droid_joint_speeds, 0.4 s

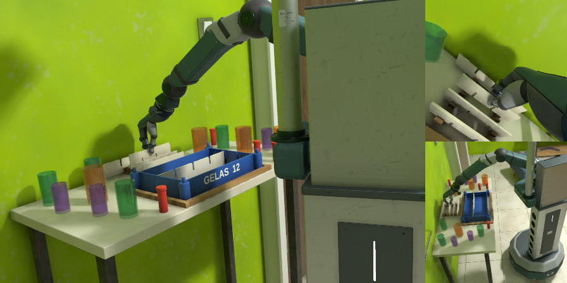R joints -74 57 68 16 4, 250 717 75, -2 5 -100, 33 94 4, 0, tips 15 40 125, 22 54 126, 4 55 125. Torso joints 612. Base. Camera -997 -59 411, 89 39 -22, 39 -92 -8

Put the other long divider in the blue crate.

[0.00, 0.04, 0.04, -0.13, 0.05, 1.00, 0.000, 0.000, 0.000, 0.000, 0.000, 0.000, 0.000, 0.000, 0.000, 0.000, 0.000, 0.000, 0.000]
